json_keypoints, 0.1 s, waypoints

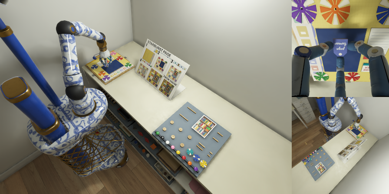R 428 266 69, 0 -2 -100, 51 86 -1, 31, tips 0 -24 147, 21 12 147, -20 12 146. Base. Camera -66 -736 983, 42 45 -79, 73 -69 0
{"arm": {"points": [428.4, 267.3, 188.9, 415.2, 243.3, 69.3, 441.2, 287.7, 68.6], "thumb": [0.0, -24.3, 146.5], "index": [20.5, 12.3, 146.7], "middle": [-19.7, 11.6, 145.8]}, "base": [0.0, 0.0, 0.000]}

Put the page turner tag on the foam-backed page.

{"arm": {"points": [426.0, 364.3, 188.9, 413.2, 343.2, 69.0, 438.0, 385.8, 68.9], "thumb": [0.0, -23.3, 145.9], "index": [19.2, 10.5, 145.5], "middle": [-19.8, 11.7, 145.7]}, "base": [-0.1, -0.3, 0.000]}
